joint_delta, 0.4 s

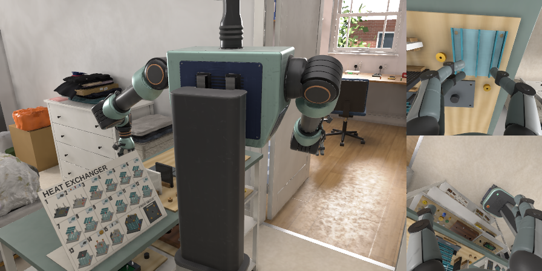R joints 36 -9 77 -8 -113 148, 582 -167 227, -1 0 -100, -83 -56 1, 126, tips 0 -80 143, 12 78 144, -12 79 144. L joints -4 59 62 64 -72 -125, 348 663 95, 0 -1 -100, 17 99 -1, 45, tips 0 38 146, 12 -25 147, -12 -24 147. Torso joints 917. Base. Camera -807 -329 759, 84 42 -33, 44 -90 -3

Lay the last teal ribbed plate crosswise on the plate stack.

R499500503499499500500t500501500i500500500m500500500 L556445404446524436472t500479500i500510500m500508500 B500500500
